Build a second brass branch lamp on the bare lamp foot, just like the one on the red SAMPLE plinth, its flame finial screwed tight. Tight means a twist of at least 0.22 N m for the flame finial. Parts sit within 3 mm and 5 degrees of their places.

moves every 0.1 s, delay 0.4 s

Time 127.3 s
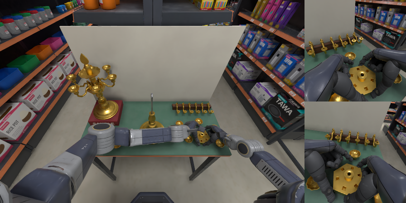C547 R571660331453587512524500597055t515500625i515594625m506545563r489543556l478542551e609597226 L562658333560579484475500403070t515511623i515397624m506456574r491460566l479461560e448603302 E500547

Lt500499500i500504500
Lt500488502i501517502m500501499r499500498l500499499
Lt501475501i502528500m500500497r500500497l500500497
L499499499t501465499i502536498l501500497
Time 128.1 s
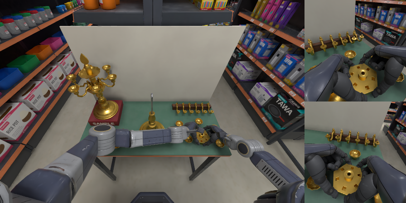C547 R571660331453587512524500597055t514500625i515594625m506545563r489543556l478542551e609597226 L562660333560579484475500403055t516502625i515406626m506456572r490460564l479461558e449603301 E500547

Lm500500497l500500498
Rt501531499 Lm500500497r500499497l500500498
hold
L499500498m500500497l500499498
Lm500499498r499499499
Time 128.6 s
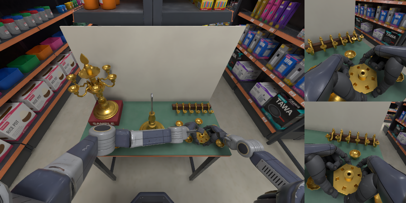C547 R571660331453587512524500597055t514500625i515594625m506545563r489543556l478542551e609597226 L562660333560579484475500403055t515501625i515407625m506456568r491460560l479460554e449604301 E500547

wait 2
R498498498 L499498498t500467498m500500499r500499499l500499499
R498496498e503496502 L499496498
R499492499e504494502 L499492499
R499488500 L499489500
R499486499 L499487500
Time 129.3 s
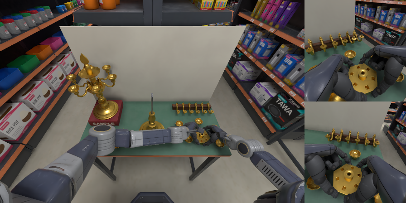C547 R571660331453587512524500597055t515500625i515594625m506545563r489543556l478542551e609597226 L562660333560579484475500403055t515501625i515406625m506455563r490459557l479459551e449604301 E500547

R499486498 L498488499
R499490499500499500500 L498490499
hold
hold
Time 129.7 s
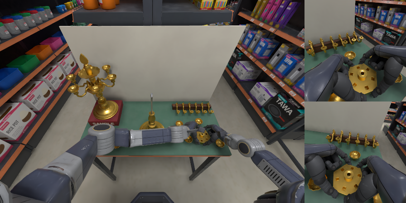C547 R570658331453588512524500597055t514499625i515594625m506545563r489543556l478542551e609595225 L562658333559579484475500403055t514501624i514407625m506455562r490458556l478458551e448603301 E500547

hold
R499489498 L498490499
R498481498 L497482499
R497472499500498499500 L496473499500499500500e496489508
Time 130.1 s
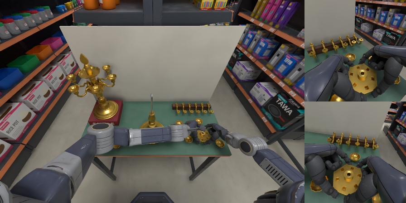C547 R570655331453588511523500597055t514499625i515594625m506545563r489543556l478542551e610594225 L562655333560579484475500403055t514501624i514407625m506455562r490458556l478458551e447602302 E500547

R496466499 L495467499500498500500e495486509
R496459499500498500500 L495459499500498500500e495483511
R496455499501497501500 L495455499500498500500e496482511
R496452499 L494452499e497481511
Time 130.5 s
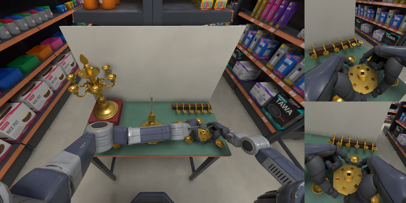C547 R570651331453588511523500597055t515499625i515594625m506545563r489543556l478542551e611593225 L561651333560579485475500403055t514501624i514407625m506455562r490458556l478458551e447601303 E500547

R495452499500497500500 L494452499500498500500e498479511
R495452500500497500500 L494452499500498500500e499478511
R495452500500497500500 L494452499500498500500e501478510
R495452499500497500500t502531499 L495452499500498500500e502476510
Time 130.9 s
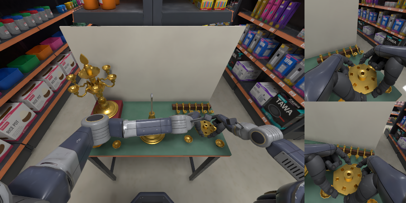C547 R569633331453587510520500598055t515499625i515594625m506545563r489543556l478542551e615585226 L560633333560579487479500402055t514501624i514407625m506455562r490458556l478458551e444595307 E500547

R496452499 L495452499500498500500e502475509
R496452499500498501500 L495452499e503475508
R494452499500497501500 L494452499501498500500e503475507
R491453500500497500500 L490453499501498500500e500475506
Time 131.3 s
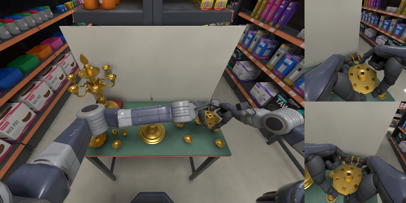C547 R567613331453588508516500599055t515499625i515594625m506545563r489543556l478542551e619574228 L558613333561579489482500402055t514501624i514407625m506455562r490458556l478458551e444586311 E500547

R486455501500497500500 L485455501500498500500e496476505
R479461503501497501500 L478460502500497500500
R472467504500496501500 L471467503500497500500
R464476506500495500500e498479532 L463476505500496500500
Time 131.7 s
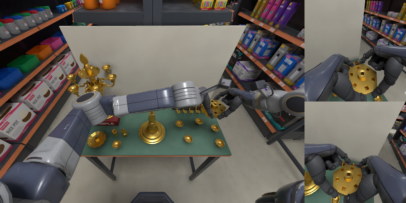C547 R565593332452588506513500599055t515499625i515594625m506545563r489543556l478542551e621563232 L556593333561579491485500401055t514502624i514407626m506455562r490458556l478458551e445575315 E500547

R458484507500495500500e496479535 L457484506501496500500
R456491507500496500500e494484537 L455491506501496500500
R455496507501496500500e491485538 L454497506500496500500
R455499507501496501500e488489540 L454499506500497500500
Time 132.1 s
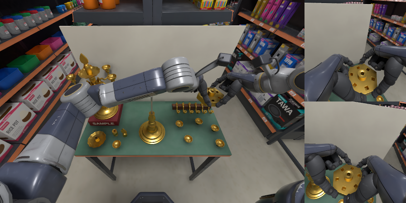C547 R555578334451587504508500600055t515499625i515593625m506545563r489543556l478542551e621554240 L546577335561579494490500401055t514502624i514407625m506455562r490458556l478458551e440567316 E500547

R456500507500496501500e486501544 L455499506500497500500
R460499506500497501500e485510543 L459500505500497500500
R465499505500497500500e484514540 L464500504500497500500
R474499504e486509530 L473499503
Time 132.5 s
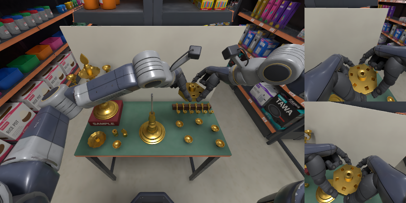C547 R536576338452587501502499600055t515499625i515594625m506545563r489543556l478542551e619545256 L527575338561579498496500400055t514502624i514407625m506455562r490458556l478458551e425568314 E500547

R482499502501499500500e489502519 L481499502500499501500
R491498500e495500509 L490498500
Re498499503 L497498499501500500500
hold
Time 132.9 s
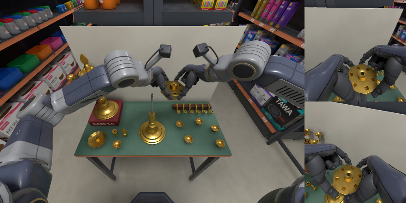C547 R520576341451587499497500600055t515499625i515594625m506545563r489543556l478542551e613547274 L511576341561579501501500400055t514502624i514407625m506455562r490458556l478458551e411572309 E500547

hold
hold
hold
R492498498 L491498498
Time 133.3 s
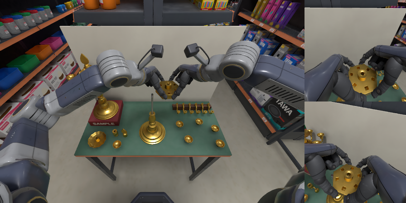C547 R516576342451587499497499600055t515499625i515593625m506545563r489543556l478542551e611547279 L507576342561579501502500400055t514502624i514407625m506455562r490458556l478458551e407573307 E500547

R484498498 L483499498
R477499499500499500500 L477499499
R475499499 L474499499t502465499r500499499e481505486
R478499498 L477499498e484503487
R484499498500500501500 L483499498e489503490
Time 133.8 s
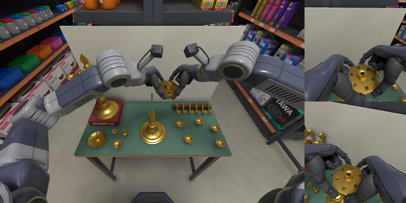C547 R515576342451587499497499600055t515499625i515593625m506545563r489543556l478542551e610547280 L506576342561579501502500400055t514502624i514407625m506455562r490458556l478458551e406573306 E500547

R490498498 L489498498
R494498498 L493499498
R496498498 L495499499500500501500
R495499499 L495500499
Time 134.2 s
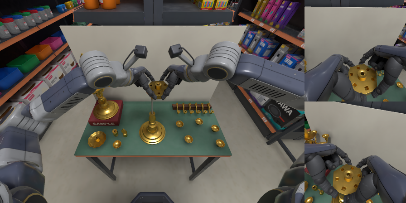C547 R506577342451587499496499600055t515499625i515593625m506545563r489543556l478542551e605545287 L497576342561579501502500400055t514502624i514407625m506455562r490457556l478458550e399576300 E500547

R496501499e497498503 L495501498
R498503498 L497503498
R500503498 L499504498
R501503498 L500504498
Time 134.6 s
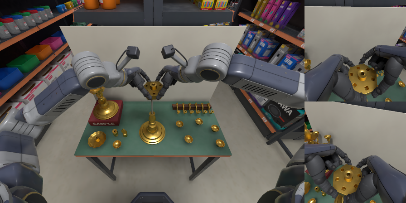C547 R502577342450587499497499600055t515499625i515593625m506545563r489543556l478542551e602545290 L493577342561580501502500400055t514502625i514407625m506455562r490457556l478458550e396577298 E500547

R501503498 L500504498
R500503498 L499504498
R500501498
hold
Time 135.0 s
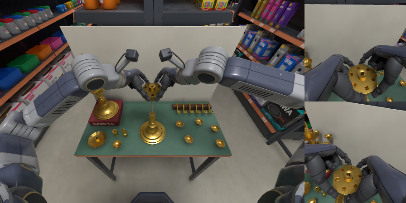C547 R500580343450587499496499600055t515499625i515593625m506545563r489543556l478542551e602545291 L492579342560580501502500400055t514501625i514407625m506455562r490457555l478458550e396579297 E500547

hold
hold
hold
R501497498 L500498498
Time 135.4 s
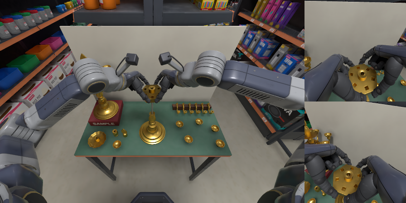C547 R500582342450587499496499600055t515499625i515593625m506545563r489543556l478542551e602546291 L491581342560580501502500400055t514501625i514407625m506455562r490457555l478458550e395580296 E500547

R502497498 L501498498
hold
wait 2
R501505498 L499505498
R501514498 L499514498
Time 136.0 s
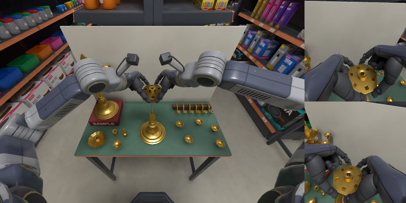C547 R501582342450587499496499600055t515499625i515593625m506545563r489543556l478542551e602546291 L492581342560580501502500400055t514501625i514407625m506455562r490457556l478458550e395580296 E500547

R501523498e501512501 L500524498e497516490
R500529498e500515501 L500530499e497520487
R500533498e500519502 L500533498e498523485
R501534498e500521501 L500534498e498524483
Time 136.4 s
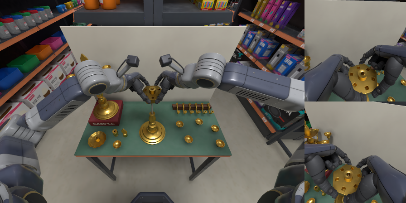C547 R501584342450587499496499600055t515499625i515593625m506545563r489543556l478542551e602547291 L492584342560580501502500400055t514501625i514407625m506455562r490457555l478458550e395581296 E500547

R501533498e500522501 L500533498e500522483
R501531498e499521500 L500531498e500519484
R501524498e499516500 L500525498e500514488
R501516498e499512500 L500517498e500510491
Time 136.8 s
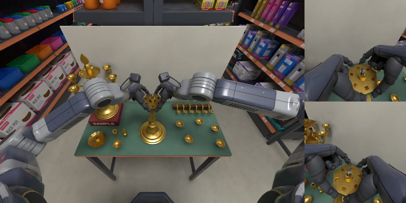C547 R501598342450587499496499600055t515499625i515593625m506545563r489543556l478542551e602554291 L492598342560580501502500400055t514501625i514407625m506455562r490457555l478458550e395590290 E500547

R501510498e499508500 L500510498e501507494
R501506498e499505500 L500507498e500504496
R501502498e499502501 Le499502498
Re500499500
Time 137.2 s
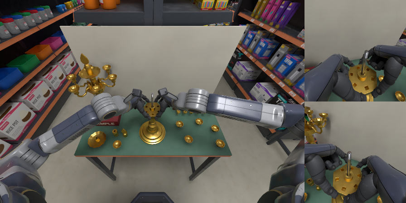C547 R501611342450587499496499600055t515499625i515593625m506545563r489543556l478542551e602563291 L492611342560580501502500400055t514501625i514407625m506455562r490457555l478458550e395598283 E500547

hold
hold
R501497499
hold
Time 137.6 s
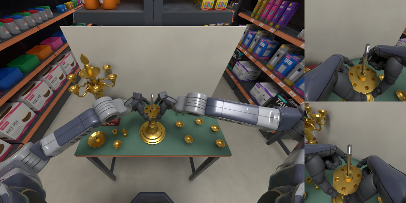C547 R501614343450587499496499600055t515499625i515593625m506545563r489543556l478542551e602566291 L492614342560580501502500400055t514501625i514407625m506455562r490457555l478458550e395601281 E500547

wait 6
Rt501530499i502465497 Lt501467499i503532498
R500500498t501514501i501483501 L500501499t500484501i501516501
Rt500499500i500501500 Lt500501500i499500500
Rt500499500i500502500 Lt500502500i500498500
R500501498t500497500i500502500 Lt500503500i500497500
Rt500497500i500503500 Lt500503500i500497500
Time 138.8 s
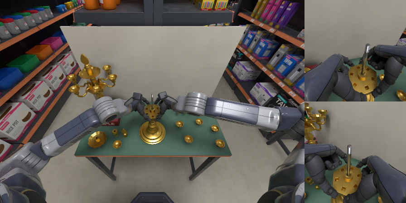C547 R501614343450587499496499600056t515498625i515593626m506545563r489543556l478542551e602566291 L492614342560580501502500400055t515501625i514407625m506455562r490457555l478458550e395601281 E500547

Rt500493499i501509499m500499503r500499502l500499502 L500499499t500507499i500492499m500501503r500502502l500501502
Rm500500506r500499504l501498503 Lm500501506r500501503l500502505
Ri500505499m500500506r501497505l501498506 Li501495499m500500507r500502507l500501504
R500499499m500500506r500499506l501499503 Lm500500506l501501506
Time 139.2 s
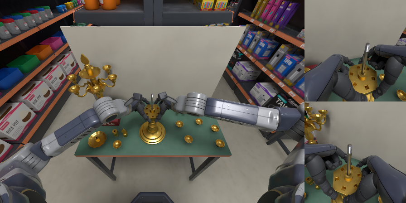C547 R501615343450587499496499600060t515495624i515597625m506545563r489543556l478542551e602567291 L492614342560580501502500400060t515505624i514403625m506455562r490457555l478458550e395601281 E500547

Rm500499505r500500504 L500499499m500500506
Rm500499504r500500504l500500502 Lr500500502l501501504
Rr500500502 Lr500500502l500500502
Rr500500502 Lr500500502
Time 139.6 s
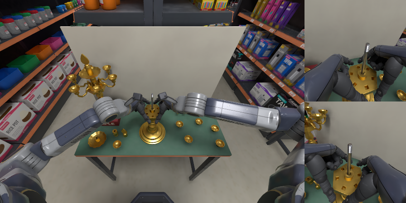C547 R501615343450587499496499600071t515489623i515605624m506544569r490540560l478540555e602567291 L492614342560580501502500400070t515511623i515396624m506456569r490459561l478460555e395601281 E500547

Rl500500502 Lr500500502l500500501
R506498499r500500501 L495498499
R514494499 L486494498
R519489498 L480488496
R522483496e515483483 L478483494
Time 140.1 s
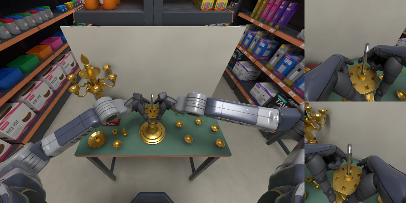C547 R501615343450587499496499600070t515489623i515605624m506543574r490540565l478540558e602567291 L492614342560580501502500400070t515511623i515395624m506456574r490460565l479461559e395601281 E500547

R522481495e515479482 L478481493
R520481494 L480481493e485488490
R513486495 L486487495e490490493
Rl501499500 L494494497
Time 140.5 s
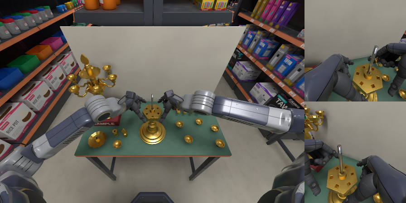C547 R507611342450587499496499600070t515489623i515605624m506543574r490540566l478540559e606564287 L485611342560580501502500400070t515511623i515395624m506456574r490460566l479461560e392600278 E500547

R501499499
hold
hold
hold
